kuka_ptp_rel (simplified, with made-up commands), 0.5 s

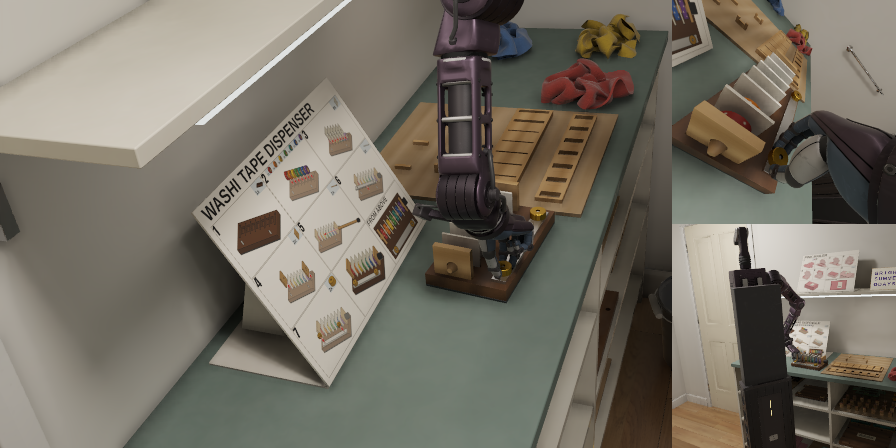R joints 47 48 -115 75 -100 65 11, 239 -342 43, -2 4 -100, -91 -42 0, 19, tips 12 24 104, 20 55 106, 5 56 105, -8 34 53, -18 33 49. Torso joints 928. Base. Camera 847 486 785, -33 -78 -53, -87 47 -14

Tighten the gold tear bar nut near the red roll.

PTP_REL {A1 -8.28, A2 4.33, A3 14.14, A4 -12.45, A5 28.64, A6 -3.46, A7 8.78}
GRIP(4.1)
SET_thumb({thumb_x 0.2, thumb_y 0.3, thumb_z -0.1})
SET_ring({ring_x 0.1, ring_y -0.1, ring_z -2.9})
SET_little({little_x 0.5, little_y 0.0, little_z -2.7})
